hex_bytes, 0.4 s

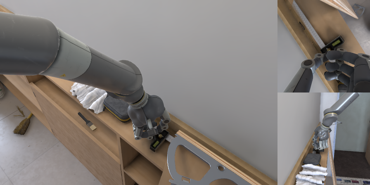R 76 636 454, 43 90 10, -89 44 -11, 0, tips 0 6 174, 30 14 132, 0 15 132, -30 14 132. Camera 683, 0 71 70, 100 0 0

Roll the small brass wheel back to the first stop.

7DF8017E581486D7CFFFF8007F4804800800800800800800800800800
